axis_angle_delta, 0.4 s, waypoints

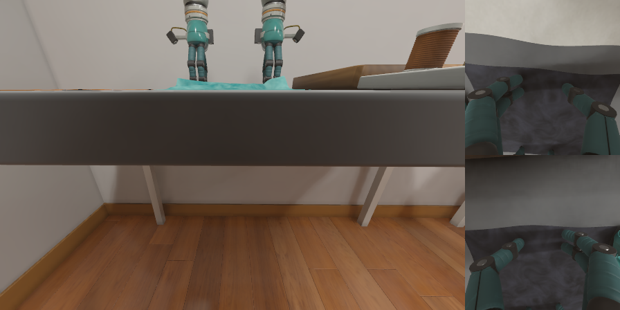R 684 -105 17, -1 0 -100, -100 1 1, 60, tips 0 -38 146, 12 38 147, -12 38 147. L 693 94 17, -1 -1 -100, 100 -2 -1, 62, tips 0 40 146, 12 -39 147, -12 -38 147. Base. Head 0 23. Camera 175 0 1, 92 0 -39, 0 -100 0

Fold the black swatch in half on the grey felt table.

right position: 0.2 0.0 -0.4; rotation: 0.29 -0.91 -0.30 0.7; gripper: 3.9; thumb: 0.0 0.7 0.0; index: 0.0 -0.4 0.0; middle: 0.0 -0.5 0.0
left position: 0.1 0.0 -0.4; rotation: -0.39 -0.79 -0.47 0.1; gripper: 4.1; thumb: 0.0 -0.6 0.0; index: 0.0 0.3 0.0; middle: 0.0 0.8 0.0
base: 0.0 0.0 0.0
